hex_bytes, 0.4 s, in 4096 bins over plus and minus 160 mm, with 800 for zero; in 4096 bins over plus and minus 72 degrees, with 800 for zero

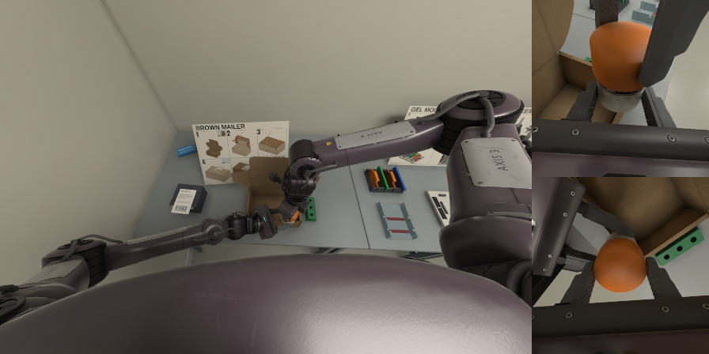R 89 605 230, 0 100 0, 59 0 81, 60. L 78 665 228, 86 42 29, 32 0 -95, 52. Base. Camera 792, 0 85 53, 100 0 0

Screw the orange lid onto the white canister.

8047F98C58008008008B38008008008008008009DC800800800
